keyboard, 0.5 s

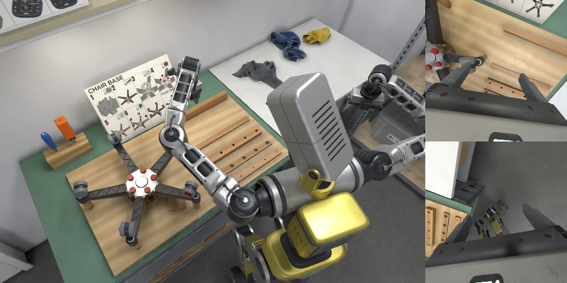R 576 866 748, 0 100 0, 96 0 -29, 110. L -118 865 800, -17 99 -2, 72 14 68, 106. Base. Camera 1124, 0 81 58, 100 1 0

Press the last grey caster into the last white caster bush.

L> d129 r8 w19 k1 e20 l7 z4
